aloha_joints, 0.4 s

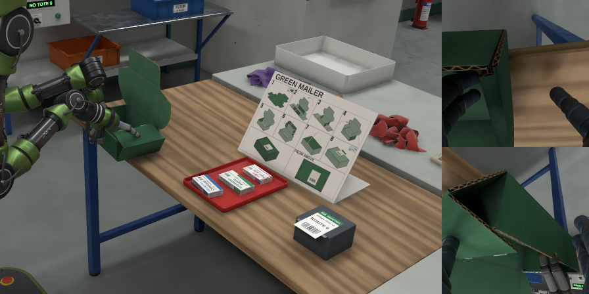R joints -23 -20 130 -34 -59 -99, 468 -94 857, 51 36 -78, -72 67 -16, 126, tips 0 -74 145, 12 74 147, -12 74 147. L joints -23 10 101 -45 -103 -89, 542 113 815, 21 -2 -98, 23 97 3, 80, tips 0 49 145, 12 -48 146, -12 -48 146. Torso joints 564. Base. Camera -458 -1594 1748, 61 65 -46, 75 -65 7
[-0.410, 0.171, 1.768, -0.778, -1.798, -1.556, 0.63, 0.000, 0.049, 0.145, 0.012, -0.048, 0.146, -0.012, -0.048, 0.146, -0.404, -0.349, 2.263, -0.597, -1.033, -1.724, 1.00, 0.000, -0.074, 0.145, 0.012, 0.074, 0.147, -0.012, 0.074, 0.147, 0.564, 0.000, 0.000, 0.000]

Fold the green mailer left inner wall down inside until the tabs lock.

[-0.485, 0.157, 1.832, -0.941, -1.617, -1.916, 0.63, 0.000, 0.049, 0.145, 0.012, -0.048, 0.146, -0.012, -0.048, 0.146, -0.382, -0.343, 2.252, -0.550, -1.043, -1.748, 0.92, 0.000, -0.067, 0.148, 0.012, 0.073, 0.146, -0.012, 0.073, 0.147, 0.564, 0.000, 0.000, 0.000]
